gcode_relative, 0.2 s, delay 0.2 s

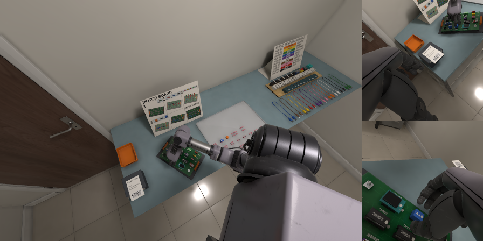R 311 -233 70, 2 1 -100, 8 100 1, 31, tips 15 24 124, 23 70 125, 5 70 125, -11 40 60, -27 39 55. L 346 280 370, -23 8 -97, -55 81 20, 96, tips 15 12 123, 26 -105 124, 5 -106 125, -16 -106 122, -40 -102 103. Base. Head -64 60. Camera 189 -60 936, 22 -45 -87, -90 -44 0

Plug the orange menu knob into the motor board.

T1 G91 G1 X-34.9 Y-42.4 Z3.4 A-0.2 B0.4 C4.2 S30.1
